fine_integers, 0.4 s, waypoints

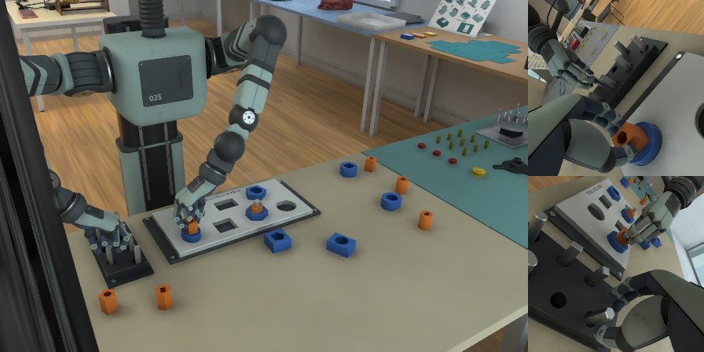R 466 -278 61, 1 0 -100, 24 97 0, 28, tips 12 19 104, 20 59 105, 5 59 105, -9 34 55. L 461 -85 63, 0 -2 -100, -1 100 -2, 17, tips 13 -24 104, 20 -54 105, 5 -55 105, -8 -36 47. Base. Camera 1344 -406 698, -75 44 -49, 50 87 1
46639,-27810,6104,3738,31143,36,2781,1204,1898,10437,1973,5949,10501,497,5929,10516,-893,3362,5523,46098,-8539,6257,-113,31384,-257,1742,1264,-2447,10435,2003,-5444,10495,502,-5452,10469,-826,-3569,4729,0,0,0

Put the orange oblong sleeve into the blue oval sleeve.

46647,-27813,6127,3738,31141,35,2711,1215,1877,10439,1971,5897,10500,494,5936,10513,-891,3350,5460,46125,-8531,4924,-191,31376,-190,277,1366,-3557,10129,1894,-4949,10399,476,-4852,10229,-821,-3493,4785,42,-53,-5
